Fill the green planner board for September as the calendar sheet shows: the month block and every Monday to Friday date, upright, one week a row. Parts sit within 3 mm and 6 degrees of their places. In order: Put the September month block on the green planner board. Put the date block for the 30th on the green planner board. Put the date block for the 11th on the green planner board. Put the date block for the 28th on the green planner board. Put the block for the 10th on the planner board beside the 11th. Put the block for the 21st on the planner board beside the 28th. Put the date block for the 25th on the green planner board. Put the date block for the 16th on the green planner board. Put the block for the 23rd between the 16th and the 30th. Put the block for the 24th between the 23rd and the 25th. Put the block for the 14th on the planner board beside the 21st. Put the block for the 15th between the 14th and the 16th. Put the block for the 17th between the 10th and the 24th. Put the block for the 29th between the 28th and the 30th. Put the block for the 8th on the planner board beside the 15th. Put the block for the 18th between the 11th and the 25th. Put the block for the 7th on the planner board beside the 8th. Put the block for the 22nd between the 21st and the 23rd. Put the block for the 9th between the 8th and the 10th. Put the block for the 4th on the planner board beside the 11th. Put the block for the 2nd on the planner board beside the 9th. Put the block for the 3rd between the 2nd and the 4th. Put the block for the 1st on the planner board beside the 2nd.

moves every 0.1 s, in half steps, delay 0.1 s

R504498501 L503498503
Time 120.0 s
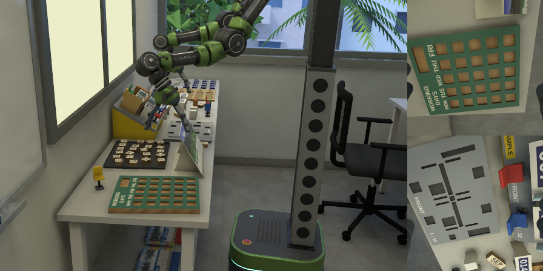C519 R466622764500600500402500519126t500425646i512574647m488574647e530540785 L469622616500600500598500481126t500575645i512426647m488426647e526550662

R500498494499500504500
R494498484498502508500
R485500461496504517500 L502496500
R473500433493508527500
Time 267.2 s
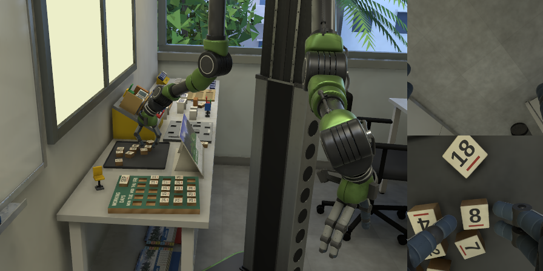C519 R440672703500600500600500491037t500472645i512526646m488526647e512569652 L578622443500600500574500567126t500575645i512426647m488426647e576549515

Rt500504500i500496500m500495500
Rt500504500i500496500m500495500
Rt500504500i500496500m500495500
R501498502t500501500i500499500m500499500
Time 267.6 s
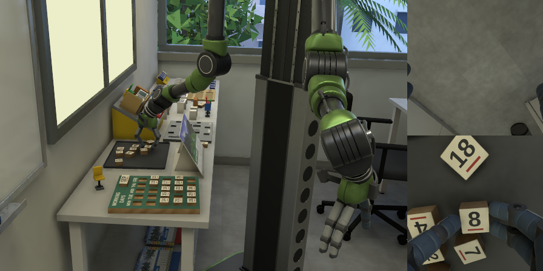C519 R440673703500600500600500491028t500477645i512522646m488521647e511569653 L578622443500600500574500567126t500575645i512426647m488426647e576549515

R501486502t500505498i500497499m500496498
R501468502t500510496i500494498m500493497
R499444498t500511496i500493497m500492497
R501428491500496500500i500492498m500491498
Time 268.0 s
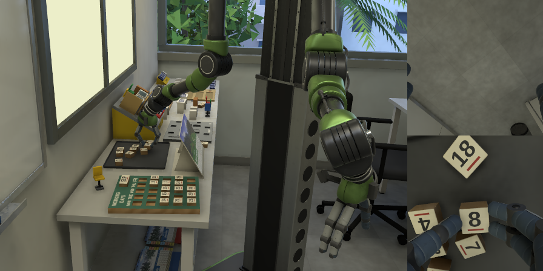C519 R440670703500600500600500491026t500478645i512521646m488521646e512569652 L578622443500600500574500567126t500575645i512426647m488426647e576549515

R499436468500486500500
R497456441500476500500
R496478402498462501500m500491497
R494492372498450501500
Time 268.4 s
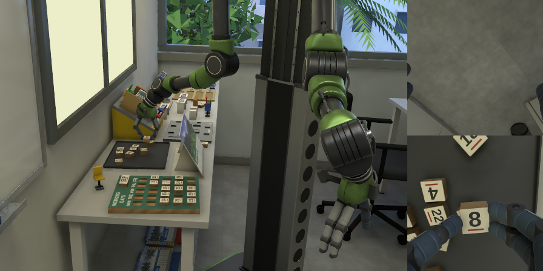C519 R440660696500600501600500500025t500479644i512521646m488521647e518569647 L578622443500600500574500567126t500575645i512426647m488426647e576549515

R497498354498440501500
R502498345498436501500
R507498341498436501500
R511498339498436501500
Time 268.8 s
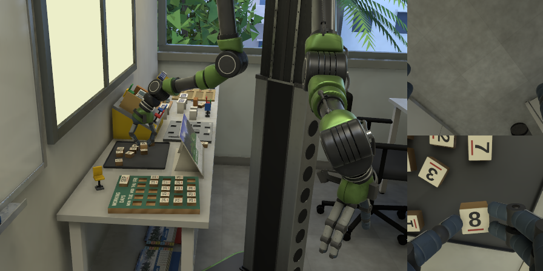C519 R439659671500600501594500534025t500478644i512521646m488520647e527567646 L578622443500600500574500567126t500575645i512426647m488426647e576549515

R513500340498436501500
R518500343497434499500
R523500343497434499500
R527498341496436500500
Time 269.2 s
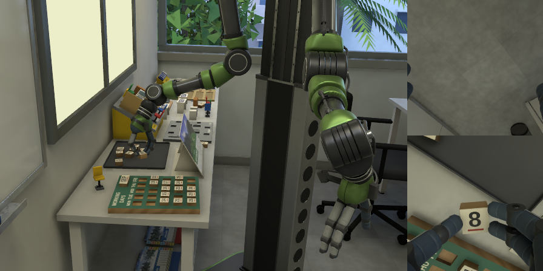C519 R442659643500600501575499567025t500478644i512521646m488520647e533566654 L578622443500600500574500567126t500575645i512426647m488426647e576549515

R533498341496436500500
R537498341496436500500
R541500344497434499500
R543498345497436499500
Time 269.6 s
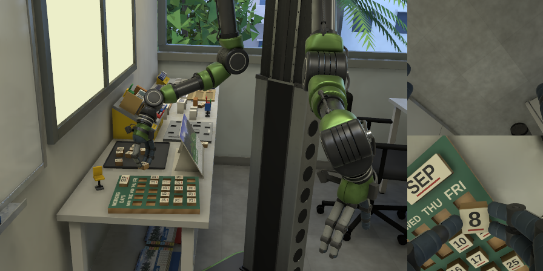C519 R447659616500600501544499590025t500478644i512521646m488520647e529567662 L578622443500600500574500567126t500575645i512426647m488426647e576549515

R548498350497438499500
R550500360497442499500
R543508384497452499500
R532518415497464499500
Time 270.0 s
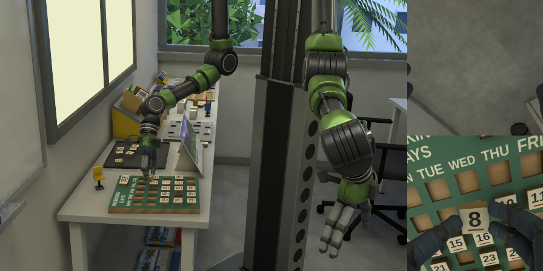C519 R455659591500600501510499600025t500478644i512521646m488520647e518569662 L578622443500600500574500567126t500575645i512426647m488426647e576549515

R520530450497478499500
R510534476
R504526494
hold
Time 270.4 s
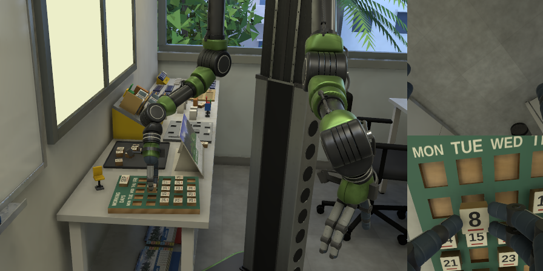C519 R459664582500600501497499600025t500479644i512521646m488520647e511569657 L578622443500600500574500567126t500575645i512426647m488426647e576549516

hold
hold
hold
R498506501500496500500t500509498i500491497
R498512501503494501500
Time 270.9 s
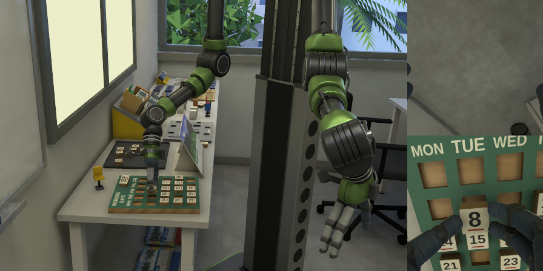C519 R459665582500600500497500600025t500478645i512521646m488520647e510569656 L578622443500600500574500567126t500575645i512426647m488426647e576549515

R499518503
R499520503503496501500
R501518502
R501516502
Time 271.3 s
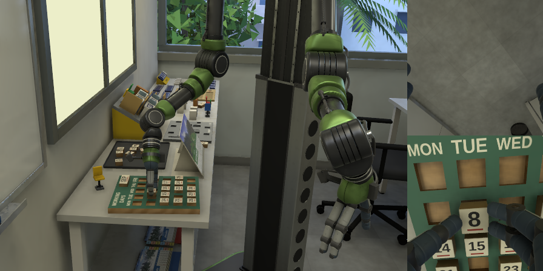C519 R458668582499600502494498600025t500478645i512521646m488520646e509569655 L578622443500600500574500567126t500575645i512426647m488426647e576549515

R501514502
R499514503
R499508503
hold
